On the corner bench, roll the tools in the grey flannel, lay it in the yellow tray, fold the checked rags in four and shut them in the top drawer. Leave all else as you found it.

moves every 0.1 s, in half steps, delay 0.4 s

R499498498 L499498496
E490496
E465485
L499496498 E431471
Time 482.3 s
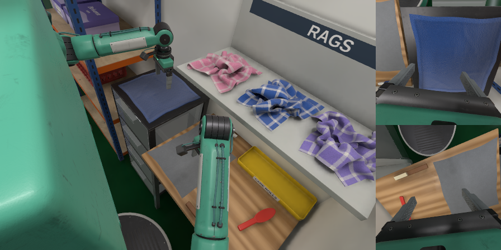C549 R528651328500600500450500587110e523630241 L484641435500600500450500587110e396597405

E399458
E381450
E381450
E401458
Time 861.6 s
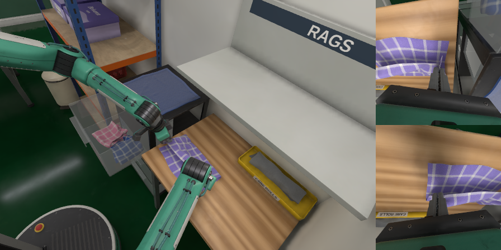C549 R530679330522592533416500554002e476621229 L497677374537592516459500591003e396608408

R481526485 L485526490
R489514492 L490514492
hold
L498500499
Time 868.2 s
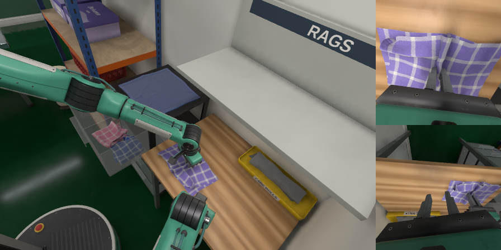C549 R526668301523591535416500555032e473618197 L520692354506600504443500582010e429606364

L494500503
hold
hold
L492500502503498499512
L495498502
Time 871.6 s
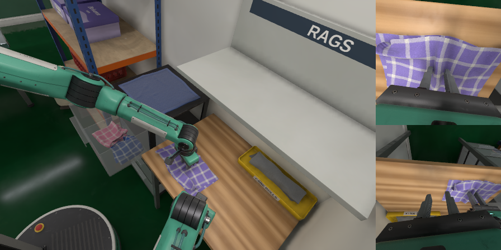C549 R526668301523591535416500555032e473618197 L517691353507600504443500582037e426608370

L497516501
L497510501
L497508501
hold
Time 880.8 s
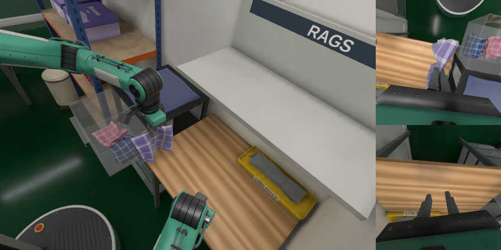C549 R526668301523591535416500555032e473618197 L482637353506600499435504576003e404601406

L438492546494500499500
L441496550495500497500
L443498551495500497500
L443496553493500496500
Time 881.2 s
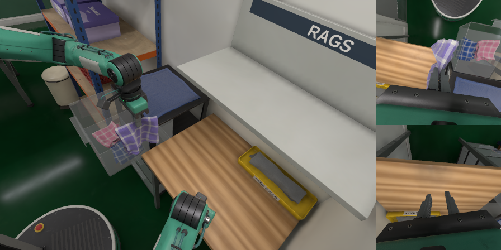C549 R526668301523591535416500555032e473618197 L468632359507600496435508576003e391601415

L443500551493500496500
L445506550495500497500
L449514547495500497500
L452524547495500497500
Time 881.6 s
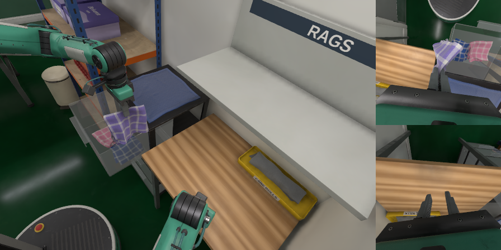C549 R526668301523591535416500555032e473618197 L456631369509599492435512575003e375599423

L455536544
L461546542496500498500
L464550542497500496500e439478508
L464552542497500496500
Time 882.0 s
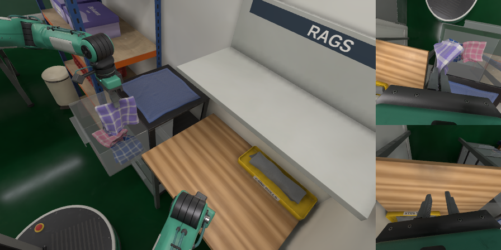C549 R526667301523591535416500555032e473618197 L444633380511599487436517575003e357595429

L464552542497500496500
L463554539497500496500
L466556536497500496500
L471560532496500498500
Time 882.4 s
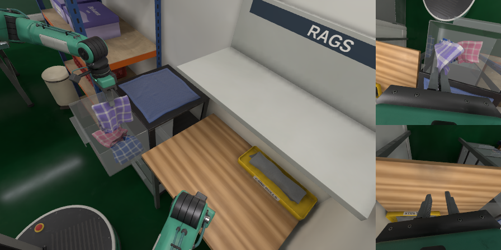C549 R526668301523591535416500555032e473618198 L437640388513598485436520574003e342590431

L477564526496500498500
L480568521497500496500
L485570515497500496500
L489570512
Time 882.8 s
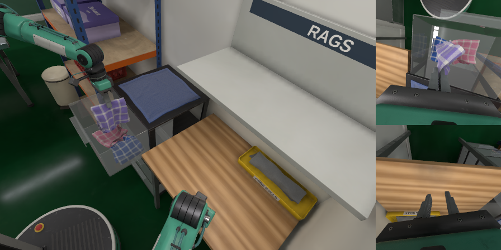C549 R526667301523591535416500555032e473618198 L429653398515597483437523574003e332586431

L492556507499500497500
L493538505
L497518501
hold
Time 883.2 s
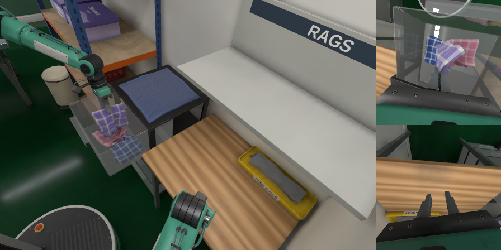C549 R526668301523591535416500555032e473618198 L425668403517596480437526573003e328588430

L499498497
hold
hold
hold
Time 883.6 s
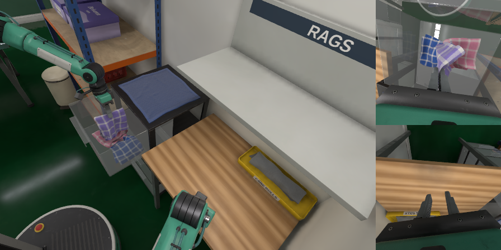C549 R526668301523591535416500555032e473618198 L424677405518596480437527573003e328591429

hold
L502496496
hold
hold
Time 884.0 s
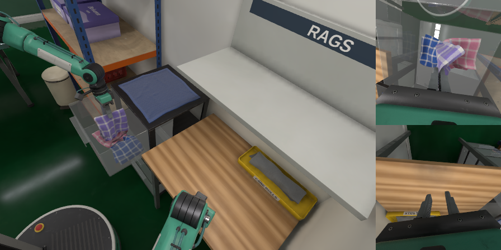C549 R526668301523591535416500555032e473618198 L424677404518596480437527573003e328591429

hold
hold
hold
hold
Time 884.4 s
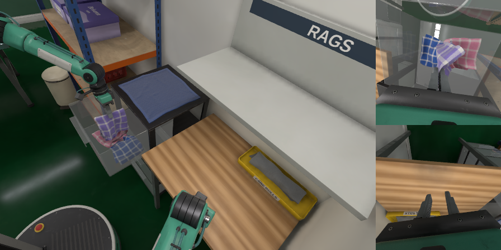C549 R526668301523591535416500555032e473618198 L424677404518596480437527573003e328592429

hold
hold
hold
hold
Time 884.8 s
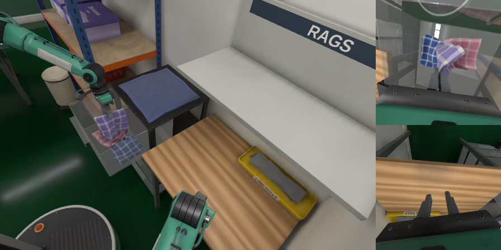C549 R526668301523591535416500555032e473618198 L424677404518596480437527573003e328592429

hold
hold
hold
L496508500498500499500
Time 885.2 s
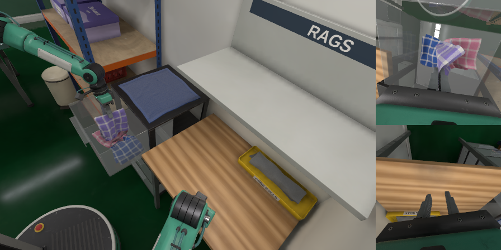C549 R526668301523591535416500555032e473618198 L424677404518596480437527573003e328592429

L495520502
L498530499496500498500
L503534495497500496500
L509532487497500496500
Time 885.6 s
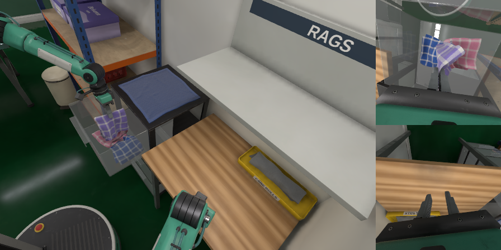C549 R526668301523591535416500555032e473618198 L424677404518596480437527573003e328592429

L516530479497500496500
L520528472496500495500
L521528470
L521526470496498495500
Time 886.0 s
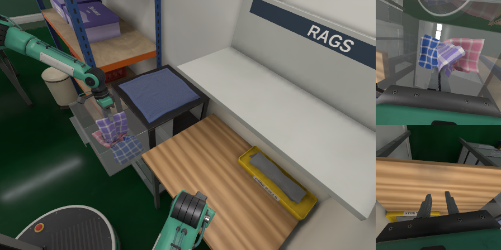C549 R526668301523591535416500555032e473618198 L424684404519595477438530573003e328594427

L523526471496498495500
L522528473496500495500
L522528473e527526488
L520528472496500495500
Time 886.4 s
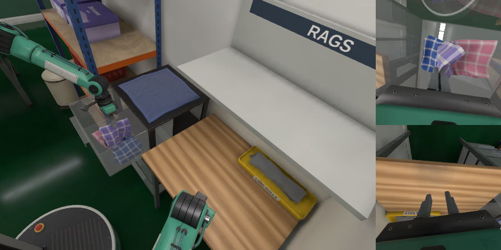C549 R526668301523591535416500555032e473618198 L429690399522594475439533572003e332600425

L521528475496500495500
L519532474495500497500
L519532474496500495500
L518532476496500495500
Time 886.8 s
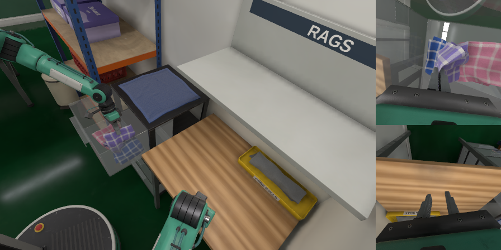C549 R526667301523591535416500555032e473618198 L434696393524593472439537571003e336606422

L518532476496500495500
L517532477
L517534477497500496500
L518534480497500496500
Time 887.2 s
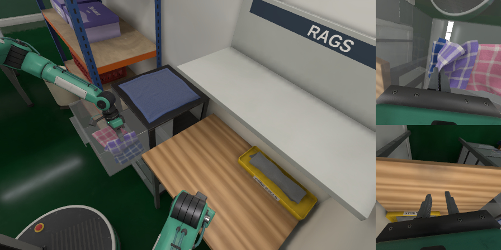C549 R526668301523591535416500555032e473618198 L438703389526591469440541569003e340612419

L517532482
L512526486498500499500
L508518489
L503508495
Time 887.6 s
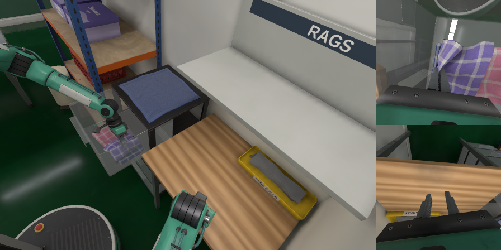C549 R526668301523591535416500555032e473618198 L442711384529590466442544568003e344618414

hold
L498498499
hold
hold
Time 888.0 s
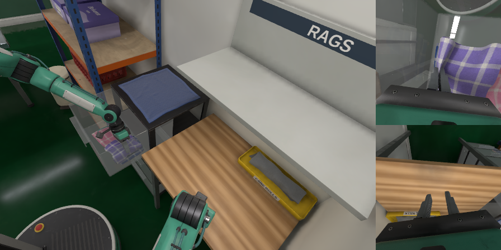C549 R526668301523591535416500555032e473618198 L444716381529589465442545567003e347622411

L500506496505500503500
L503512495511500508500
L504510493514500512500
L502506496512500511515
L502502496
hold
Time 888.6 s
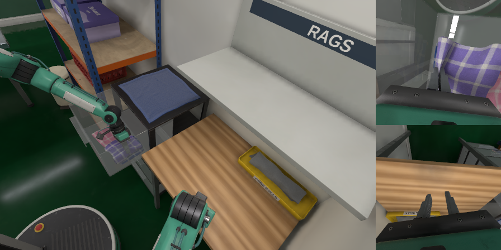C549 R526668301523591535416500555032e473618198 L445717381528590468441543569003e348622410

hold
L498496499500500500512
L499492497
L500486496
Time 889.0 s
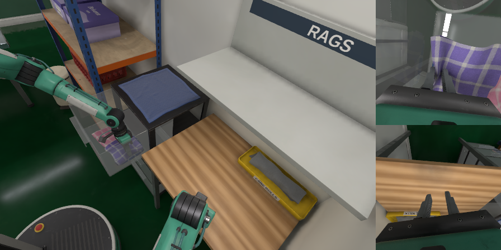C549 R526668301523591535416500555032e473618198 L445719380522594474439534571018e352624409

L499476497501500498500
L498466499499500497500
L497454501496500498500
L496446503496500498503
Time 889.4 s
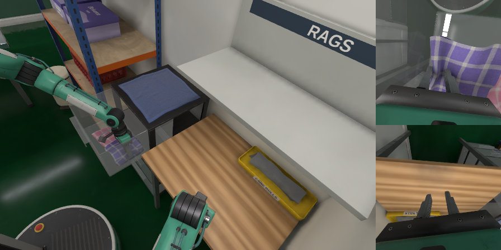C549 R526668301523591535416500555032e473618198 L446718380522594474439535571030e352624409

L492444511500500500500e487470527
L482446515504500502500
L480448521506500506500
L476450523508500507500
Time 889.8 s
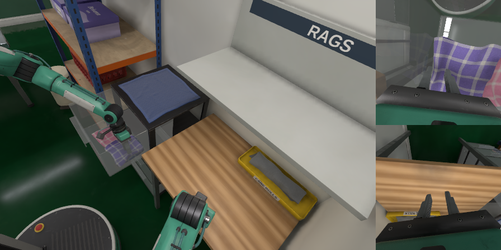C549 R526668301523591535416500555032e473618198 L445710380523593473439536571031e350621411

L474452527510500508500
L474452527510500508500
L474452527507500508500
L474454527507500508500
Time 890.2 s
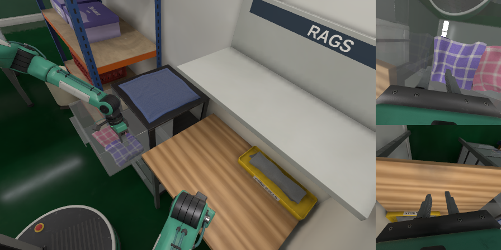C549 R526668301523591535416500555032e473618198 L442699384521595475438533572033e346615417

L480462521506500506500
L486472513505500503500
L491484504504500502500
L496494500
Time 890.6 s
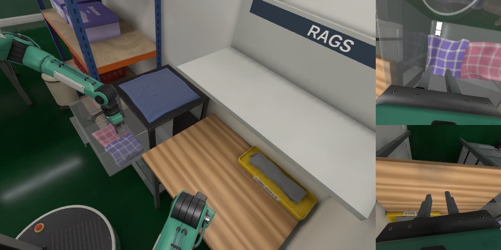C549 R526668301523591535416500555032e473618198 L437690390516597481437525573033e342608422

hold
hold
hold
L498498499
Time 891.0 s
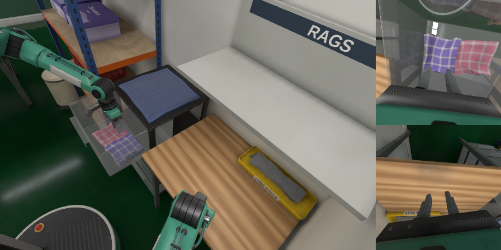C549 R526668301523591535416500555032e473618198 L434685392514598485436521574033e340604424

L493490501502500501496
L486474501506500501500
L474456502509500500495
L464442503513498500500
L458440502516498500495
L454446497516498500500
